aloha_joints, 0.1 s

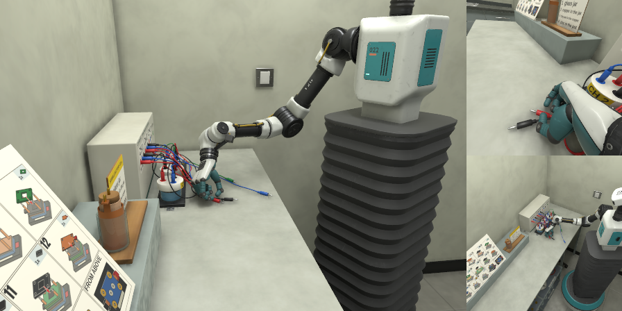R joints 10 28 84 64 -68 -15, 467 -281 11, -14 46 -88, 96 29 0, 5, tips 17 32 106, 18 62 108, 6 43 74, -10 40 66, -21 39 59. Torso joints 452. Base. Camera 1017 562 512, -56 -76 -33, -80 59 0
[0.181, 0.480, 1.475, 1.123, -1.185, -0.265, 0.05, 0.017, 0.032, 0.106, 0.018, 0.062, 0.108, 0.006, 0.043, 0.074, -0.010, 0.040, 0.066, -0.021, 0.039, 0.059, 0.452, 0.000, 0.000, 0.000]

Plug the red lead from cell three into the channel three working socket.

[0.179, 0.459, 1.450, 1.115, -1.170, -0.286, 0.06, 0.017, 0.032, 0.106, 0.018, 0.062, 0.108, 0.006, 0.044, 0.073, -0.010, 0.039, 0.066, -0.022, 0.040, 0.059, 0.452, 0.000, 0.000, 0.000]
